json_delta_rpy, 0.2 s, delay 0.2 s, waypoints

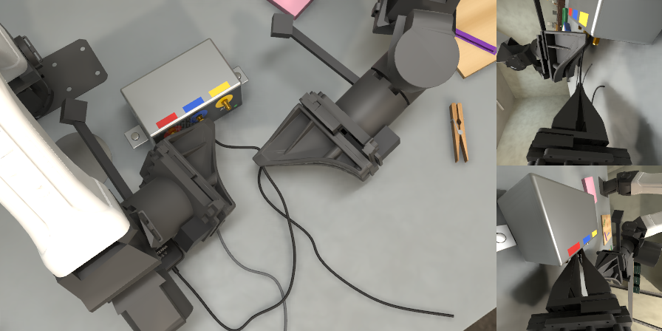R 231 -143 44, -21 88 -43, 0 44 90, 7. L 296 -105 47, 16 -95 -26, 2 27 -96, 0. Camera 459 -214 647, -26 14 -96, 54 84 -2

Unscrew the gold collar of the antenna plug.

{"right": {"position": {"x": 0.0, "y": 0.2, "z": 0.3}, "grip": 0.00}, "left": {"position": {"x": 0.0, "y": -0.1, "z": 0.1}, "rotation": {"roll": 0.1, "pitch": -0.1, "yaw": 0.3}}}
